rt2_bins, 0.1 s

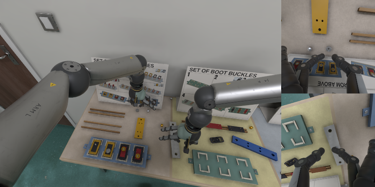R 372 -219 81, 1 1 -100, 35 94 1, 18, tips 0 -19 145, 23 102 129, 0 17 146, -23 103 129. L 615 -12 61, 1 0 -100, 20 98 0, 18, tips 0 19 145, 23 -102 129, 0 -17 147, -23 -100 131. Base. Head -3 49. Camera 134 -7 714, 66 -3 -75, -5 -100 0

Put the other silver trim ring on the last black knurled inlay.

0 128 129 128 128 128 128 219 128 128 128 128 128 128 128 128 128 128 128 128 128 129 128 128 128 128 218 128 128 128 128 128 128 128 128 128 128 128 128 128 128 128 128 128
